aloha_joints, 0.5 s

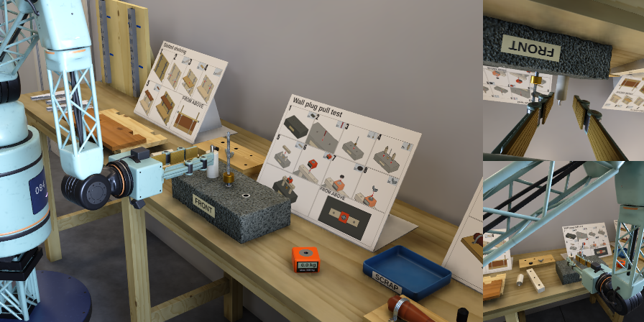R joints 48 53 123 82 87 4, 668 -208 141, 65 76 -7, -76 65 0, 52. Torso joints 45. Base. Camera 877 -1685 766, -6 92 -39, 100 7 1
[0.838, 0.923, 2.145, 1.437, 1.514, 0.071, 0.30, 0.045, 0.000, 0.000, 0.000]

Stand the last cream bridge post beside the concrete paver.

[0.686, 0.730, 1.843, 0.857, 1.520, 0.447, 0.33, 0.045, 0.000, 0.000, 0.000]
